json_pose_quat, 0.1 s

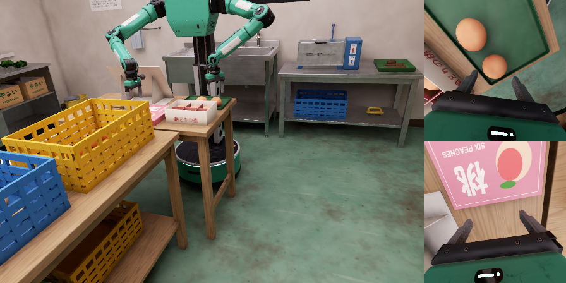R 632 -181 911, 0 -1 -100, 100 1 0, 110. L 400 269 900, 0 0 -100, -72 70 0, 80. Base. Camera 2125 919 1435, -84 -34 -43, -35 94 -7
{"right": {"position": [0.632, -0.181, 0.911], "rotation": [0.004, 0.705, 0.710, -0.001], "gripper": 0.110}, "left": {"position": [0.400, 0.269, 0.900], "rotation": [0.000, 0.390, -0.921, 0.000], "gripper": 0.080}, "base": [0.000, 0.000, 0.000]}

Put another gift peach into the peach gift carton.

{"right": {"position": [0.632, -0.182, 0.911]}, "left": {"position": [0.396, 0.272, 0.899], "rotation": [0.002, 0.390, -0.921, -0.001]}}
